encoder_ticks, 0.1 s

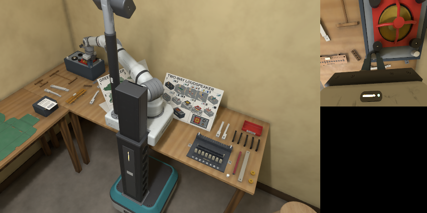R joints -69 70 43 3 61 -22, 330 719 936, 0 12 -99, 100 -1 0, 15. Torso joints 599. Base. Camera -869 -493 2012, 67 31 -68, 46 -89 5
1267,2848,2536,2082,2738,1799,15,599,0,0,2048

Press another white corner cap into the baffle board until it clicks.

1267,2848,2538,2082,2736,1799,30,599,0,0,2048
